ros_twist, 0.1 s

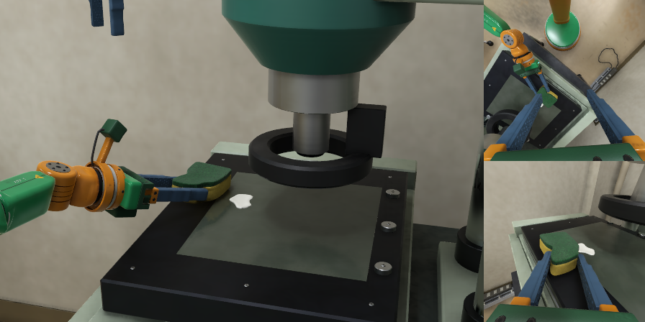R 406 -121 25, 94 20 -29, 20 -98 -3, 45. L 329 -12 270, 0 0 -100, 0 100 0, 80. Camera 24 -950 425, 46 81 -36, 87 -50 1

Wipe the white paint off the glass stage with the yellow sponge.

right_twist: {linear: {x: 0.028, y: 0.002, z: -0.043}, angular: {x: -0.09, y: 0.21, z: -0.22}}
right_gripper: {position: 0.042}
left_twist: {linear: {x: 0.000, y: 0.000, z: 0.000}, angular: {x: 0.00, y: 0.00, z: 0.00}}
left_gripper: {position: 0.080}
